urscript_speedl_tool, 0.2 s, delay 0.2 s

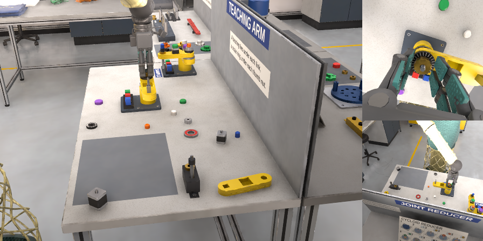R -141 512 1385, 0 100 1, 14 1 -99, 39. Base. Camera 652, -1 47 88, 100 2 0

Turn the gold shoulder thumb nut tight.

speedl(in_tool([0.001, 0.003, -0.001, 0.01, -0.01, -2.00]), a=5)
rq_move(166)
set_base([0.000, 0.000, 0.00])
